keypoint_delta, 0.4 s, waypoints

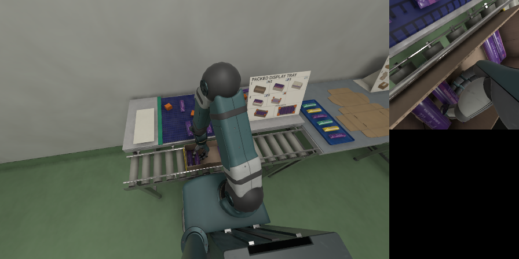R 17 778 318, -48 78 -41, 83 55 7, 29, tips 15 24 124, 21 68 125, 4 69 125. Base. Head -7 56. Camera 1610, 0 83 56, 100 0 0

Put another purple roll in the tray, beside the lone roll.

R499498500496498500504504501t500496500i500503500m500504500 B500500500
